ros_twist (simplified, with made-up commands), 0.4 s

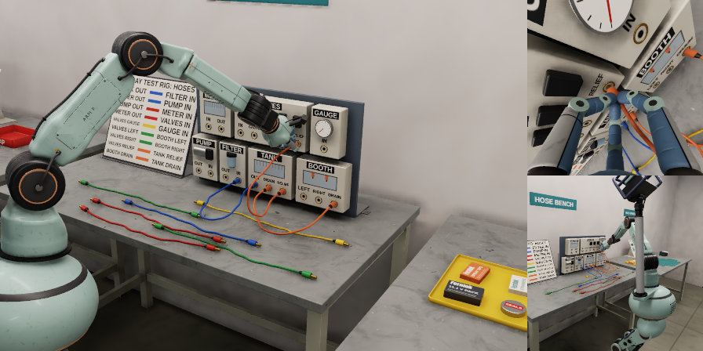R 670 -276 236, 82 -1 -58, -58 1 -82, 4, tips 0 -6 145, 10 6 146, -11 6 145. Base. Camera -787 -1092 748, 79 50 -35, 53 -85 1

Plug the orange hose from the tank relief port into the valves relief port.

twist: {linear: {x: 0.035, y: 0.000, z: 0.004}, angular: {x: 0.00, y: 0.00, z: 0.00}}
gripper: {position: 0.000}
thumb: {thumb_x: 0.000, thumb_y: 0.000, thumb_z: 0.000}
index: {index_x: -0.003, index_y: -0.002, index_z: -0.001}
middle: {middle_x: 0.000, middle_y: 0.000, middle_z: 0.000}
cmd_vel: {linear: {x: 0.000, y: 0.000}, angular: {z: 0.000}}
